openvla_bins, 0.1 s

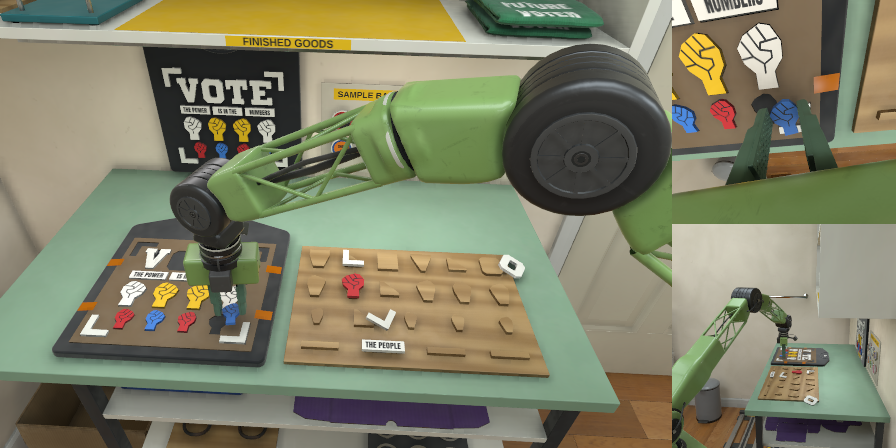R -184 153 790, -3 79 61, 100 -2 8, 30. Base. Camera 648, 2 -80 -61

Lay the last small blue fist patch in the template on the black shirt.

122 131 130 129 136 132 72 128 128 128
